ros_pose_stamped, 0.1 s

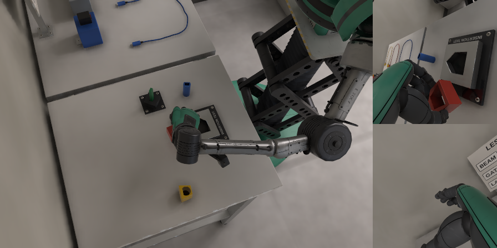R 511 -104 452, 23 95 -20, 97 -24 -1, 96, tips 15 -12 123, 21 106 124, 4 106 125, -13 107 122, -28 104 102. L 497 275 77, 31 -19 -93, 52 85 0, 29, tips 15 -16 124, 15 -75 125, 6 -45 63, -10 -42 56, -22 -42 51. Base. Camera 582 640 929, -12 -41 -91, -98 19 4
right_pose: {position: {x: 0.5112, y: -0.1042, z: 0.4517}, orientation: {x: -0.613, y: -0.475, z: -0.494, w: 0.393}}
right_gripper: {position: 0.0960}
right_thumb: {thumb_x: 0.0149, thumb_y: -0.0120, thumb_z: 0.1231}
right_index: {index_x: 0.0211, index_y: 0.1056, index_z: 0.1242}
right_middle: {middle_x: 0.0039, middle_y: 0.1063, middle_z: 0.1253}
right_ring: {ring_x: -0.0125, ring_y: 0.1067, ring_z: 0.1216}
right_little: {little_x: -0.0281, little_y: 0.1044, little_z: 0.1022}
left_pose: {position: {x: 0.4971, y: 0.2753, z: 0.0772}, orientation: {x: 0.267, y: 0.946, z: -0.050, w: 0.180}}
left_gripper: {position: 0.0294}
left_thumb: {thumb_x: 0.0152, thumb_y: -0.0155, thumb_z: 0.1245}
left_index: {index_x: 0.0147, index_y: -0.0748, index_z: 0.1253}
left_middle: {middle_x: 0.0061, middle_y: -0.0449, middle_z: 0.0629}
left_ring: {ring_x: -0.0100, ring_y: -0.0423, ring_z: 0.0558}
left_little: {little_x: -0.0219, little_y: -0.0416, little_z: 0.0508}
base: {forward: 0.0000, left: 0.0000, turn_left: 0.000}

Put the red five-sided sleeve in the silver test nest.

right_pose: {position: {x: 0.5111, y: -0.1042, z: 0.4517}, orientation: {x: -0.612, y: -0.475, z: -0.494, w: 0.394}}
left_pose: {position: {x: 0.4745, y: 0.2675, z: 0.0778}, orientation: {x: 0.396, y: 0.899, z: -0.075, w: 0.171}}
left_gripper: {position: 0.0138}
left_thumb: {thumb_x: 0.0152, thumb_y: -0.0345, thumb_z: 0.1205}
left_index: {index_x: 0.0169, index_y: -0.0562, index_z: 0.1214}
left_middle: {middle_x: 0.0061, middle_y: -0.0450, middle_z: 0.0629}
left_ring: {ring_x: -0.0099, ring_y: -0.0433, ring_z: 0.0558}
left_little: {little_x: -0.0215, little_y: -0.0417, little_z: 0.0507}
base: {forward: -0.0001, left: -0.0001, turn_left: 0.000}
